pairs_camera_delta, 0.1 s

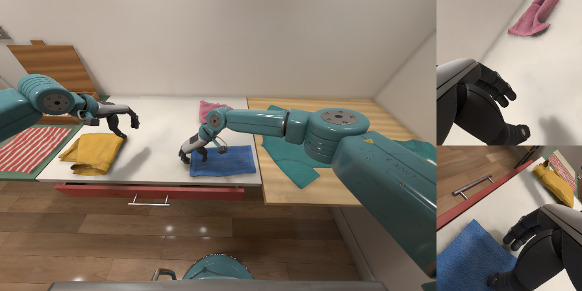R -92 59 588, 3 64 77, -100 6 -2, 47, tips 15 15 124, 21 78 125, 4 78 125. L -322 -55 527, 0 65 76, -34 72 -61, 40, tips 15 -19 124, 21 -74 125, 4 -74 125. Base. Head 0 50. Camera 623, 0 -64 -77

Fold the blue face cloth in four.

R: position x=+0 y=+3 z=+4 grip=+1 thumb thumb_x=+0 thumb_y=+0 thumb_z=+0 index index_x=+0 index_y=-1 index_z=+0 middle middle_x=+0 middle_y=-1 middle_z=+0 | L: grip=+1 thumb thumb_x=+0 thumb_y=-1 thumb_z=+0 index index_x=+0 index_y=+0 index_z=+0 middle middle_x=+0 middle_y=+0 middle_z=+0
